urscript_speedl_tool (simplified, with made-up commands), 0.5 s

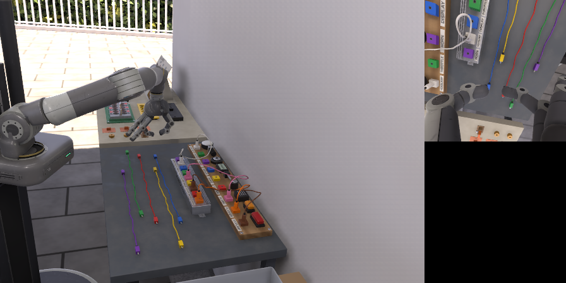R -218 698 1672, 0 100 0, -88 0 -47, 24, tips 0 -25 158, 30 124 158, 0 23 160, -30 125 157. Base. Camera 863, 2 39 92, 100 -6 0

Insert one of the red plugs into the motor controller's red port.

speedl(in_tool([-0.186, 0.086, 0.147, 0.00, 0.01, 0.36]), a=5)
rq_move(214)
set_thumb([0.000, 0.000, 0.000])
set_index([0.000, 0.000, 0.000])
set_middle([0.000, 0.000, 0.000])
set_ring([0.000, 0.000, 0.000])
set_base([0.000, 0.000, 0.000])
